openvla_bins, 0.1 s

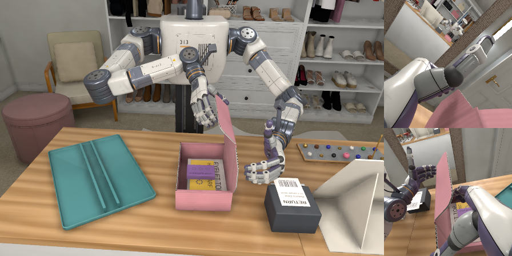R 95 -52 904, 68 72 12, -38 48 -79, 96, tips 15 -22 118, 21 114 118, 4 116 120, -13 115 117, -28 113 96. L 139 97 693, -90 30 -32, -43 -43 80, 0, tips 116 -41 50, 21 -54 126, 4 -54 125, -12 -55 122, -26 -59 109. Base. Camera 629, 2 -86 -51

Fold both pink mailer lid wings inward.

133 133 129 130 127 130 255 128 128 128 128 128 128 128 128 128 128 128 128 128 128 128 127 127 127 128 127 130 0 128 128 128 128 128 128 128 128 128 128 128 128 128 128 128 128 128 128
